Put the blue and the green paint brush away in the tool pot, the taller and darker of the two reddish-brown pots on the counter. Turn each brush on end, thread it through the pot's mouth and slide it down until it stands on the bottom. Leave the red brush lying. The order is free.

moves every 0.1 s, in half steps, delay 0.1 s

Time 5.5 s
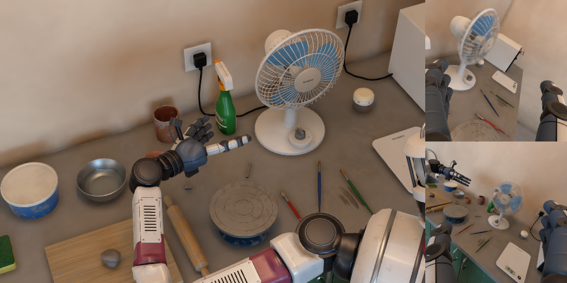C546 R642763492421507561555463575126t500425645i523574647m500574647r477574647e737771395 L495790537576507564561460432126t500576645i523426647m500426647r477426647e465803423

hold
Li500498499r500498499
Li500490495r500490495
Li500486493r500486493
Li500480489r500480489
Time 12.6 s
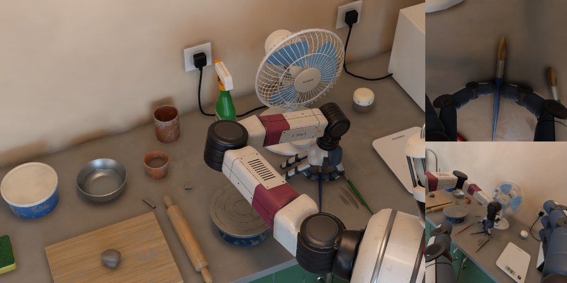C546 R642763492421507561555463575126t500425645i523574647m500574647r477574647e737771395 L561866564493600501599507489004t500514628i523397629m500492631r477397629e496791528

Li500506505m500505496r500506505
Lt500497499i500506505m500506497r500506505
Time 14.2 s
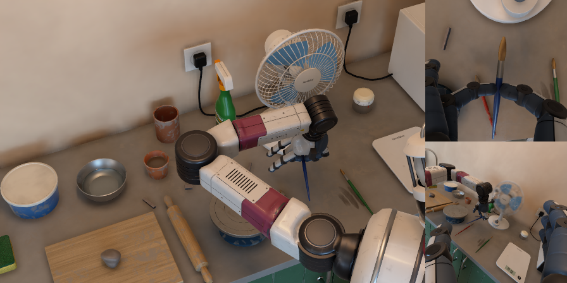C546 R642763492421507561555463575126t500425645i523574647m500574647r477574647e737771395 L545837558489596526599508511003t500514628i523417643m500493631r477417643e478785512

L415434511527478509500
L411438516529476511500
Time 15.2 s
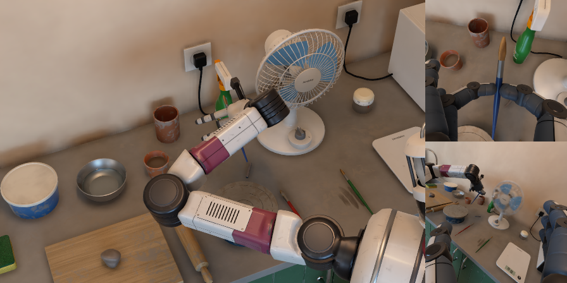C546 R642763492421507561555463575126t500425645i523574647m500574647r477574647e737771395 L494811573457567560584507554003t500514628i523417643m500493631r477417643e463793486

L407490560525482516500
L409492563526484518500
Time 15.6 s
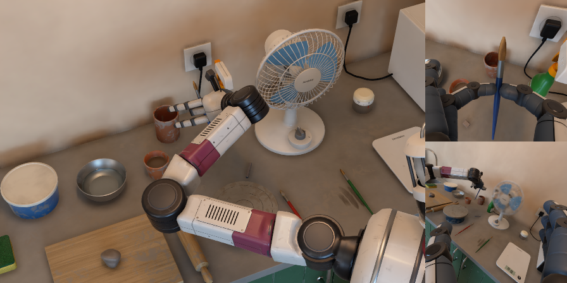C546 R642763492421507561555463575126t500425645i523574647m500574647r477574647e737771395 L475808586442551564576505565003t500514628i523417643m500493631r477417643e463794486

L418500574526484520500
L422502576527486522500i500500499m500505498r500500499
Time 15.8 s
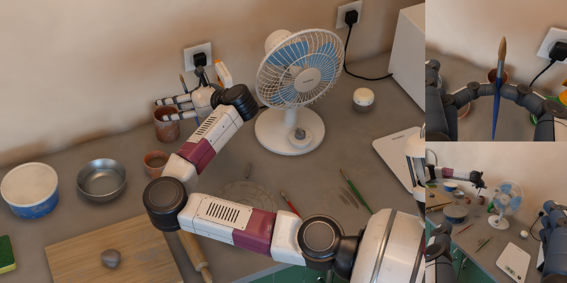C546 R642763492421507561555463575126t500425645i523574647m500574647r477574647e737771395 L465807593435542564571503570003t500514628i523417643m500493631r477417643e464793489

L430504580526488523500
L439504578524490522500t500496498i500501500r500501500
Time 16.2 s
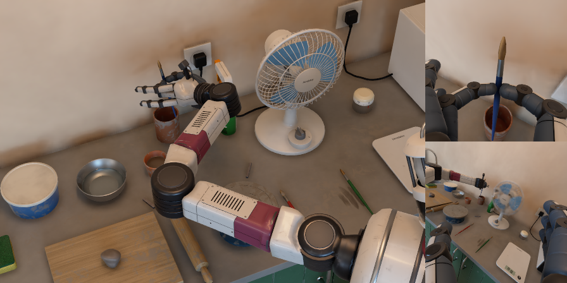C546 R642763492421507561555463575126t500425645i523574647m500574647r477574647e737771395 L451807609425520563564500577002t500514628i523418643m500493631r477418643e468791498

L488502524506500508500
hold
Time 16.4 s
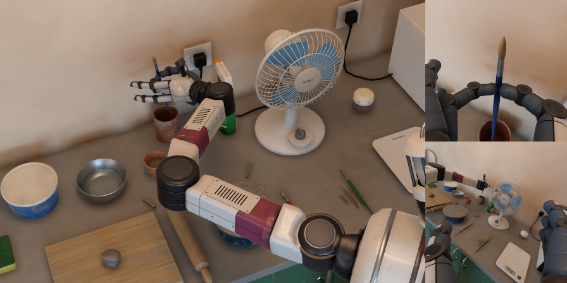C546 R642763492421507561555463575126t500425645i523574647m500574647r477574647e737771395 L449807612424515563564500577002t500514628i523418643m500493631r477418643e470790500

hold
hold
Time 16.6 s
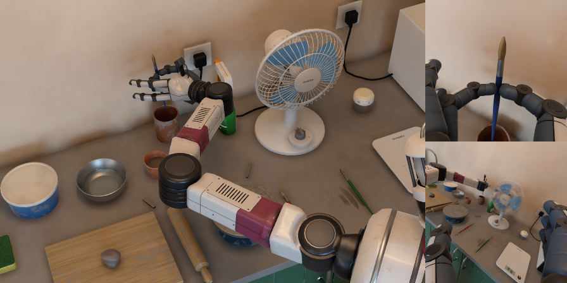C546 R642763492421507561555463575126t500425645i523574647m500574647r477574647e737771395 L448807613424514563564500577002t500514628i523418643m500493631r477418643e470790500

hold
L500522503504500502500
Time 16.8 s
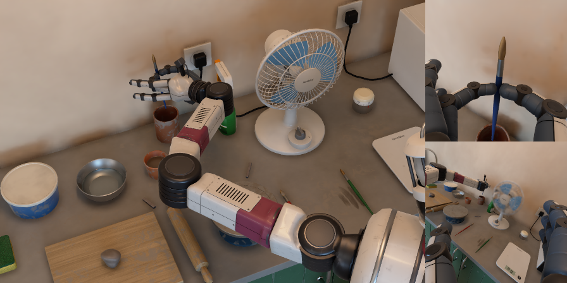C546 R642763492421507561555463575126t500425645i523574647m500574647r477574647e737771395 L448807613424514563564500577002t500514628i523418643m500493631r477418643e470790500

L500546503505500504500
L500562503
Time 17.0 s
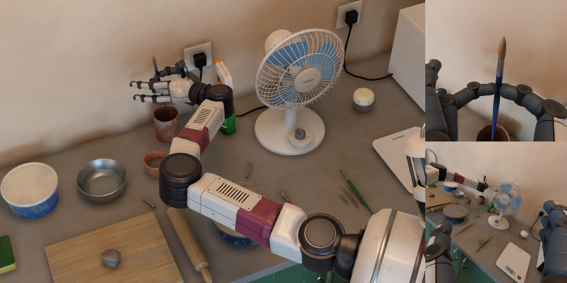C546 R642763492421507561555463575126t500425645i523574647m500574647r477574647e737771395 L448810613424512563564500577002t500514628i523418643m500493631r477418643e470790501

L498568501501500502500e510512513
L498570501e511516514
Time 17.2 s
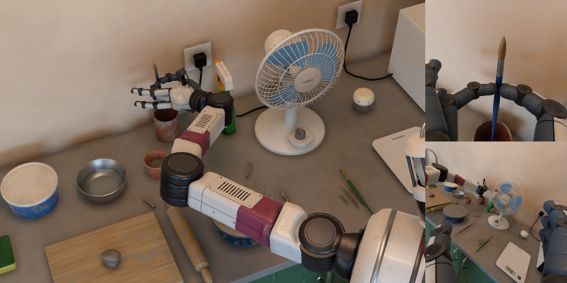C546 R642763492421507561555463575126t500425645i523574647m500574647r477574647e737771395 L448818613424511564564500577002t500514628i523418643m500493631r477418643e471792503

L500570500
L500558500
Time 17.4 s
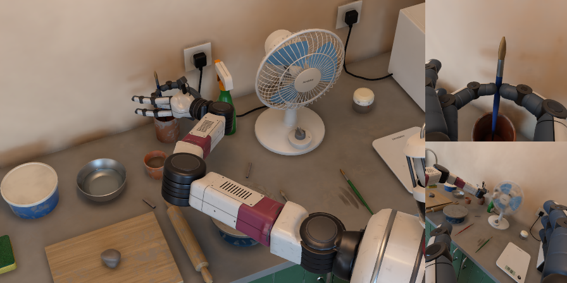C546 R642763492421507561555463575126t500425645i523574647m500574647r477574647e737771395 L448826614423510564564500577002t500514628i523418643m500493631r477418643e472793504

L500548500
L500534500
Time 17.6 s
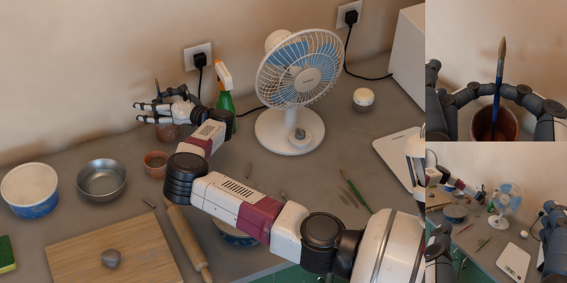C546 R642763492421507561555463575126t500425645i523574647m500574647r477574647e737771395 L448831613423510564564500577002t500514628i523418643m500493631r477418643e473794506

L501524502
L500512500
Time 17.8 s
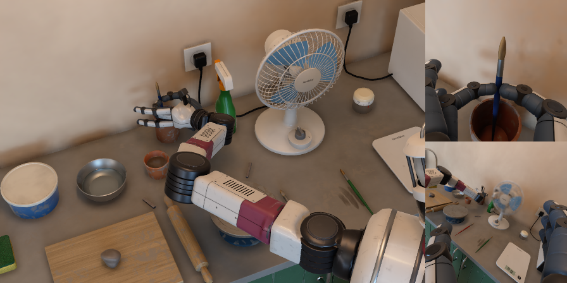C546 R642763492421507561555463575126t500425645i523574647m500574647r477574647e737771395 L448833614424510564564500577002t500514628i523418643m500493631r477418643e474794507

hold
hold
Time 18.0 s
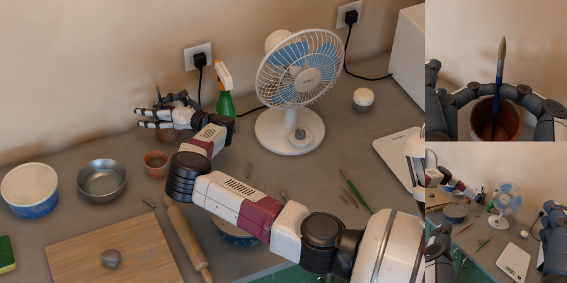C546 R642763492421507561555463575126t500425645i523574647m500574647r477574647e737771395 L448834614424511564564500577002t500514628i523418643m500493631r477418643e474795507

hold
Lt500498499m500502499
L502500499t500501500m500501500
L503500498t500502500m500498500
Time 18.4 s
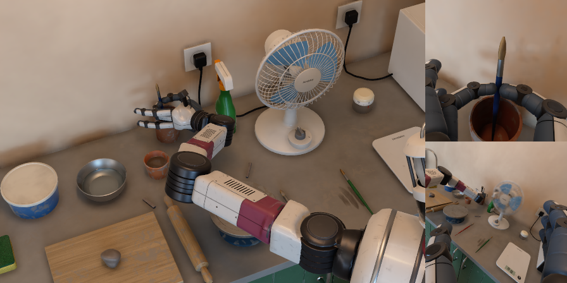C546 R642763492421507561555463575126t500425645i523574647m500574647r477574647e737771395 L448834614424511564564500577003t500514629i523418643m500493631r477418643e474795507

L506498495t500503500m500497500
L516492488t500504500m500495500
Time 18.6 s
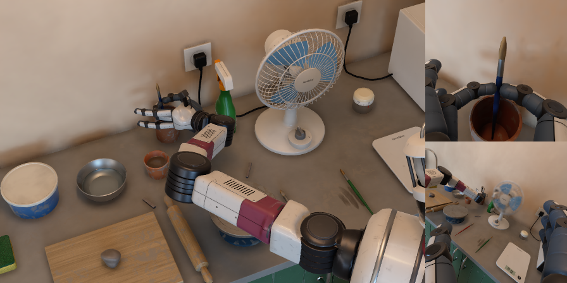C546 R642763492421507561555463575126t500425645i523574647m500574647r477574647e737771395 L449834613424511564564500577004t500515629i523418643m500493631r477418643e474794506

L530486474499500498500t500510500i500490494m500487499r500490494
L553484454492502496500t500507500i500487492r500487492
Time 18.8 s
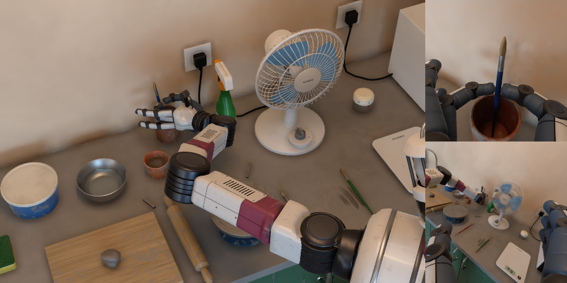C546 R642763492421507561555463575126t500425645i523574647m500574647r477574647e737771395 L451833612424511564564500577010t500517629i523418643m500490631r477418643e473794505

L572486439487506493500i500487491r500487491
L584492432481510489500i500490493m500496500r500490493
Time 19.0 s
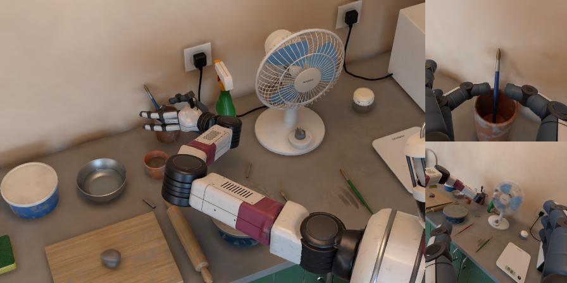C546 R642763492421507561555463575126t500425645i523574647m500574647r477574647e737771395 L455832608424513564564501577021t500521629i523411639m500483630r477411639e471794503

L588496431476512488500i500493495r500493495
L592500433473512485500i500495497r500495497
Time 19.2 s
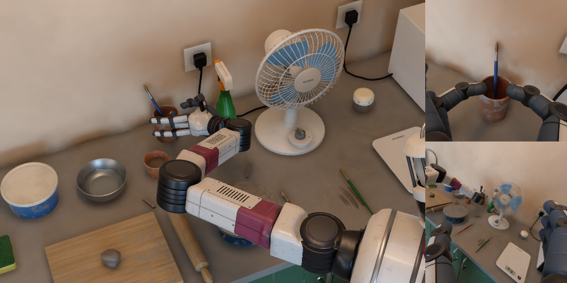C546 R642763492421507561555463575126t500425645i523574647m500574647r477574647e737771395 L466831599428522566568504573026t500523628i523403633m500479630r477403633e467793496

L596500438473512485500i500496497r500496497
L600502443473512485500i500497498r500497498
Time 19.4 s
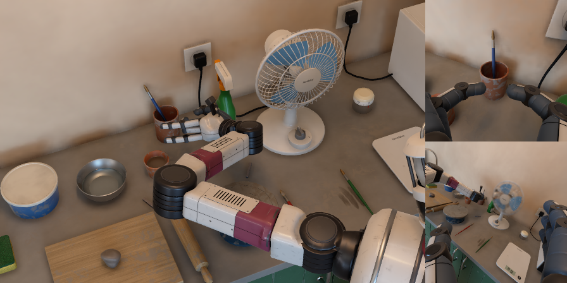C546 R642763492421507561555463575126t500425645i523574647m500574647r477574647e737771395 L475831592432532566571507570026t500523628i523399631m500479630r477399631e466793493

L601504444473510485500
L602506449474510482500
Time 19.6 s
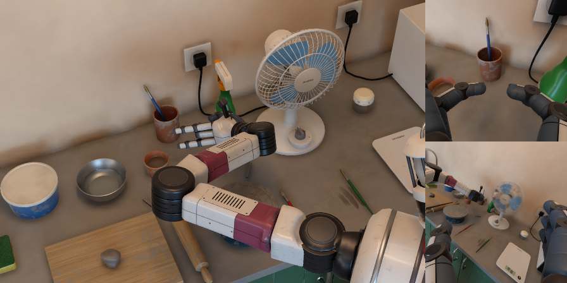C546 R642763492421507561555463575126t500425645i523574647m500574647r477574647e737771395 L483831587436539566574509567026t500523628i523399630m500479630r477399630e466793493

L604506452474510482500
L607506455474510482500
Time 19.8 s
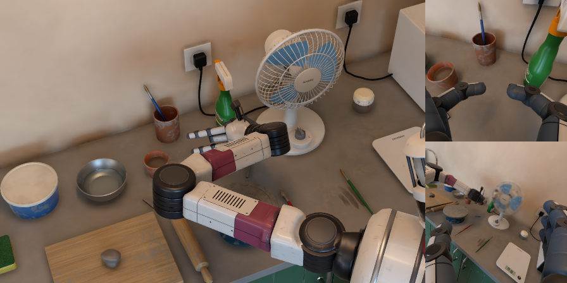C546 R642763492421507561555463575126t500425645i523574647m500574647r477574647e737771395 L496832581442551564578510562026t500523629i523398630m500479630r477398629e468792497

L608508457474510482500
L608508459472510481500
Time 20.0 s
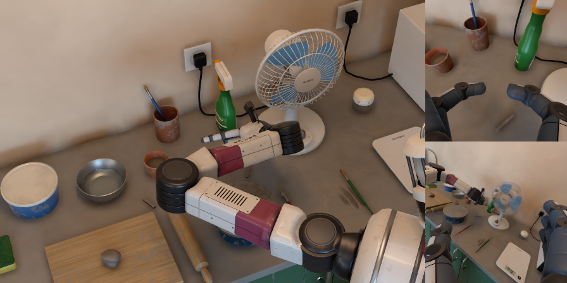C546 R642763492421507561555463575126t500425645i523574647m500574647r477574647e737771395 L505833577446557562580511559026t500523629i523398629m500479630r477398629e469791499

L607510462472510481500
L610510465472510481500e541490556
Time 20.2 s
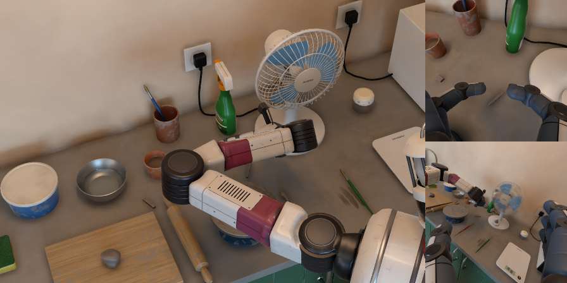C546 R642763492421507561555463575126t500425645i523574647m500574647r477574647e737771395 L519834571454568557583511554026t500523629i523398629m500479630r477397629e474788507

L610512465472510481500e548490559
L609516468474508480500
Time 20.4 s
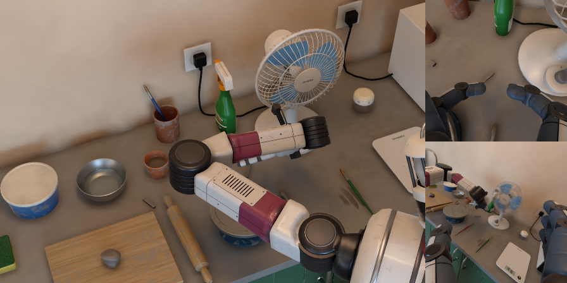C546 R642763492421507561555463575126t500425645i523574647m500574647r477574647e737771395 L530835568460576552586511550026t500523629i523398629m500479630r477397629e479788513

L609516471474508480500
L610518473474508480500
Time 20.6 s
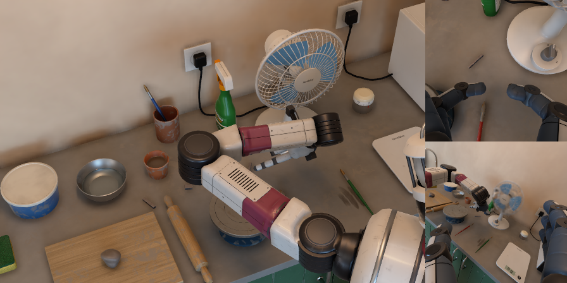C546 R642763492421507561555463575126t500425645i523574647m500574647r477574647e737771395 L541837564467583546588509547026t500523629i523398629m500479630r477397629e485786519

L612520474476510478500
L610524475476508476500
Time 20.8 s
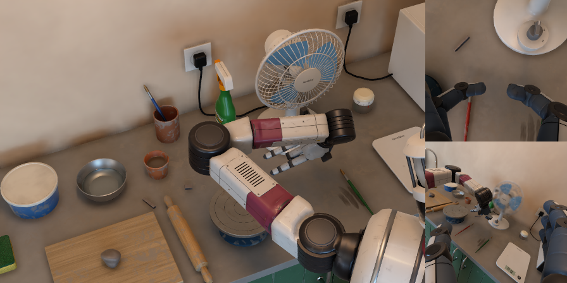C546 R642763492421507561555463575126t500425645i523574647m500574647r477574647e737771395 L553839561474588539590507544026t500523629i523398629m500479630r477397629e491785524

L607528478476508476500e552508538
L601534480478508474500e547518532
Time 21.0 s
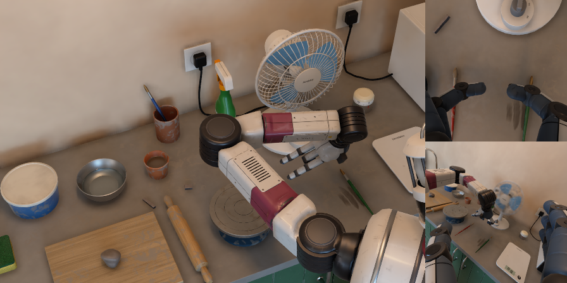C546 R642763492421507561555463575126t500425645i523574647m500574647r477574647e737771395 L564842558482593532591503541026t500523629i523398629m500479630r477397629e497785528

L591540483480506475500
L564542488487504477500
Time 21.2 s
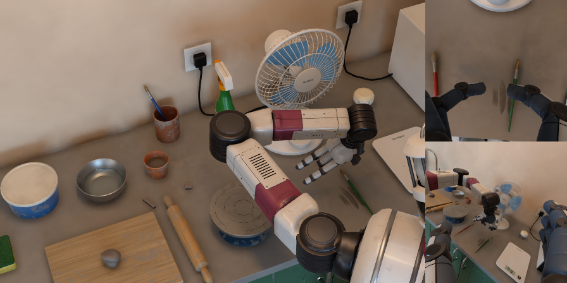C546 R642763492421507561555463575126t500425645i523574647m500574647r477574647e737771395 L574845556491596525592499538026t500523629i523398629m500479630r477397629e502787531

L538538493494502482500
L516524498
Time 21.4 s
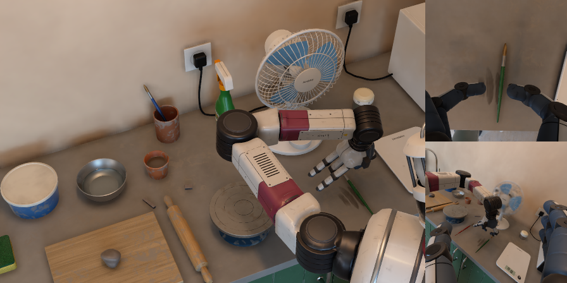C546 R642763492421507561555463575126t500425645i523574647m500574647r477574647e737771395 L580849555497598521592495538026t500523629i523398629m500479630r477397629e503788532

L504508499499500496500
hold
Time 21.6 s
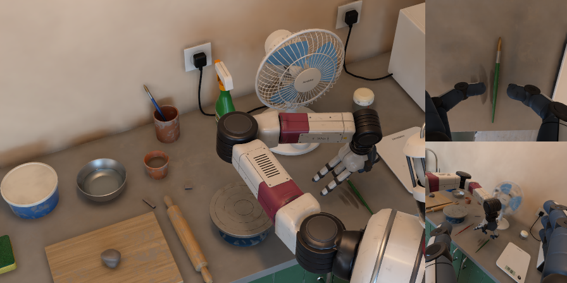C546 R642763492421507561555463575126t500425645i523574647m500574647r477574647e737771395 L582851555501598521592492538026t500523629i523398629m500479630r477397629e503789532

hold
hold
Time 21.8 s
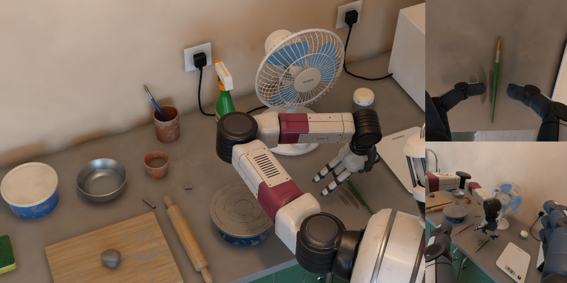C546 R642763492421507561555463575126t500425645i523574647m500574647r477574647e737771395 L582851555501598520592491538026t500523629i523398629m500479630r477397629e502789532

L501516504491500502500
L502530506484500505500
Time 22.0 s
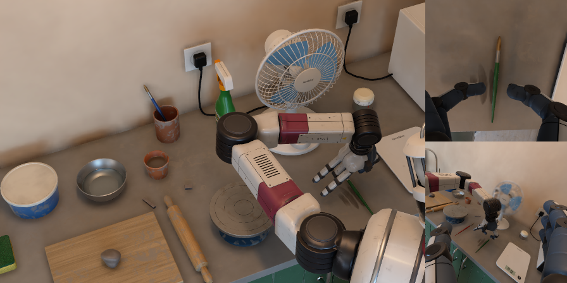C546 R642763492421507561555463575126t500425645i523574647m500574647r477574647e737771395 L582852555501598520592491538026t500523629i523398629m500479630r477397629e502789532

L503544508476502508500
L503550508470502511500
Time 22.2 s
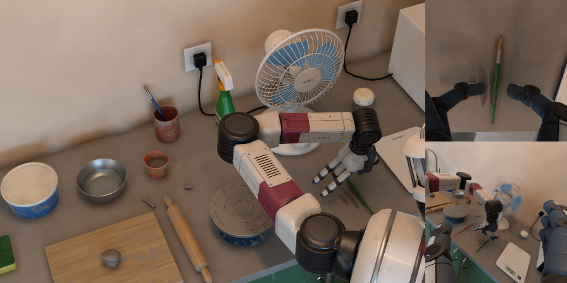C546 R642763492421507561555463575126t500425645i523574647m500574647r477574647e737771395 L582856555499599513592496538026t500523629i523398629m500479630r477397629e506791533

L502550506475500507500
L501540504485500504500
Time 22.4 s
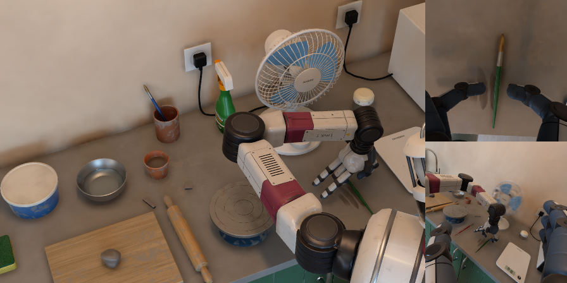C546 R642763492421507561555463575126t500425645i523574647m500574647r477574647e737771395 L582861556495600502593504538026t500523629i523398629m500479630r477397629e509793535

L498528501
L500520500
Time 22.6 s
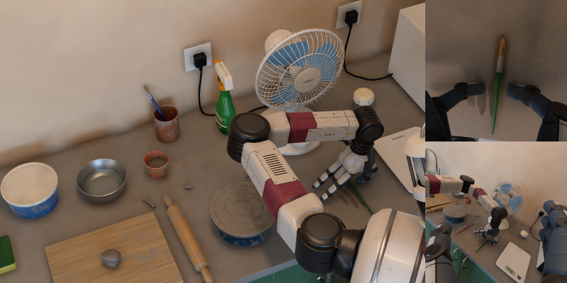C546 R642763492421507561555463575126t500425645i523574647m500574647r477574647e737771395 L582865556494600497593506537026t500523629i523398629m500479630r477397629e510794535

hold
L500506500t500500501
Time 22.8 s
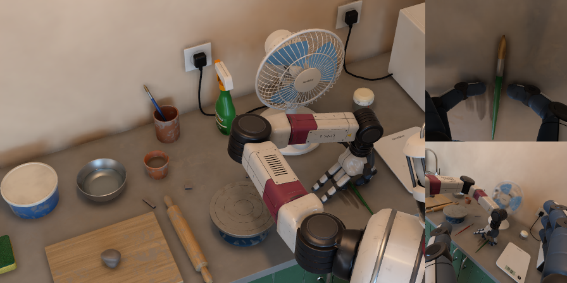C546 R642763492421507561555463575126t500425645i523574647m500574647r477574647e737771395 L582866556494600498593506537026t500522628i523398629m500479630r477397629e510794536

hold
Lt500501502
hold
Lt500497502m500505500
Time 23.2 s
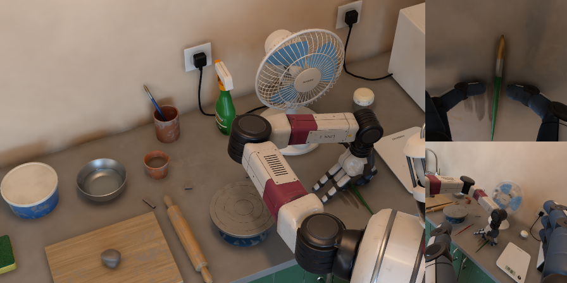C546 R642763492421507561555463575126t500425645i523574647m500574647r477574647e737771395 L582866556495600498593506537025t500522627i523398629m500479630r477397629e510794535

hold
Lt500496501m500505500
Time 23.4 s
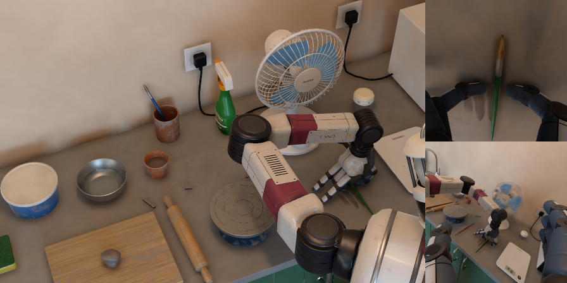C546 R642763492421507561555463575126t500425645i523574647m500574647r477574647e737771395 L583866556495600498593506537021t500521628i523398629m500482630r477397629e510794535

Lt500497501m500505500
Lm500505500
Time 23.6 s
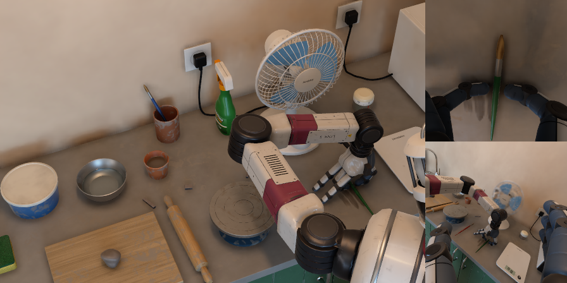C546 R642763492421507561555463575126t500425645i523574647m500574647r477574647e737771395 L583866556495600498593506537017t500519628i523398629m500485630r477397629e510794535

Lt500498501m500505500
Lt500497501m500505500
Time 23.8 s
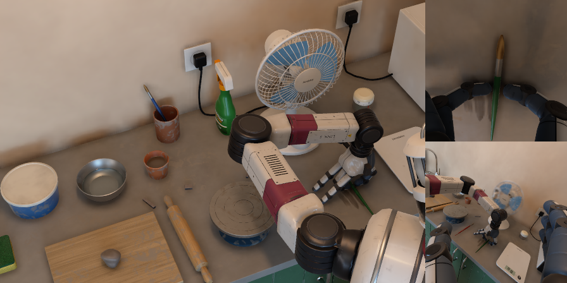C546 R642763492421507561555463575126t500425645i523574647m500574647r477574647e737771395 L583866556495600498593506537013t500518628i523398629m500488630r477397629e510794535

Lt500497501m500505500
Lt500497501m500505500
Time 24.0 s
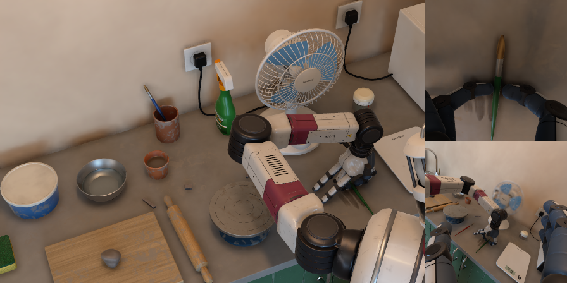C546 R642763492421507561555463575126t500425645i523574647m500574647r477574647e737771395 L583866556495600498593506537008t500516628i523398629m500490631r477397629e510794535

Lt500497501m500505500
Lt500499501m500501500
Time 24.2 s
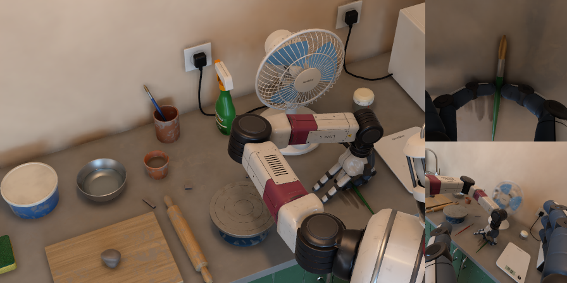C546 R642763492421507561555463575126t500425645i523574647m500574647r477574647e737771395 L583866556495600498593506537005t500515628i523398629m500492631r477397629e510794535

Li500501501m500502498r500501501
Lt500499499i500504504m500505497r500504504
